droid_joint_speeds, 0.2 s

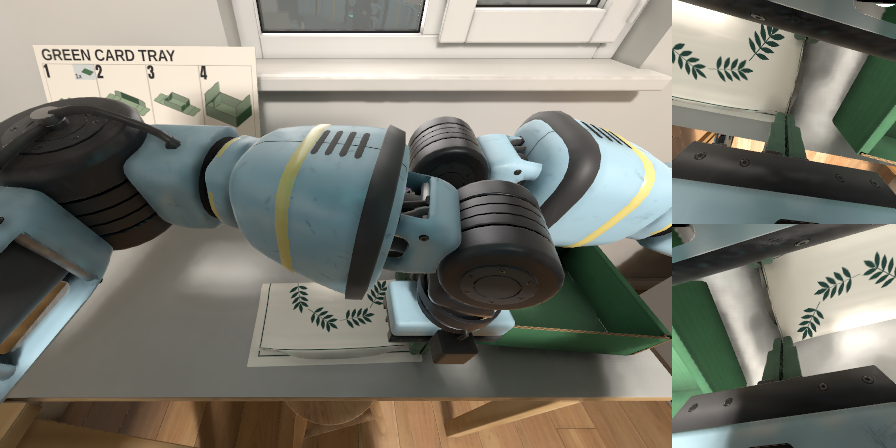R joints 123 32 -82 113 90 -97 -99, 464 -109 804, 0 0 -100, 0 100 0, 2. L joints 134 -5 -92 101 96 -87 106, 361 -110 803, 1 1 -100, 0 -100 -1, 2. Torso joints 252. Base. Head 0 46. Camera 241 0 1153, 70 0 -72, 0 -100 0

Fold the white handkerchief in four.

[0.10, -0.06, 0.09, -0.05, 0.13, -0.10, 0.02, 1.00, 0.08, 0.05, 0.11, 0.03, 0.09, -0.08, -0.01, 1.00, 0.000, 0.000, 0.000, 0.00, 0.00, 0.00]
